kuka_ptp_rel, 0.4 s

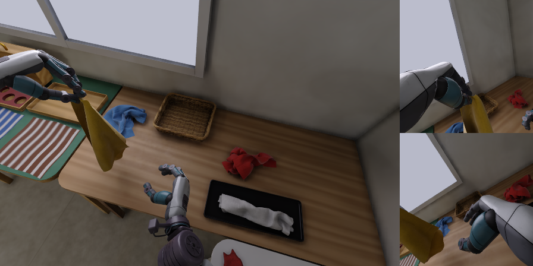R joints 63 52 -58 132 13 -41 119, 614 10 161, 16 88 -46, 98 -18 0, 50, tips 21 23 153, 30 93 155, 6 93 154. L joints 97 84 -55 137 56 -44 67, 634 239 407, 40 -42 -81, -88 6 -47, 0, tips 22 -48 154, 31 -66 156, 6 -63 155. Torso joints 410. Base. Camera 440 -192 777, 54 22 -81, 46 -89 7

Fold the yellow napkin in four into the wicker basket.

R: GRIP(50.0)
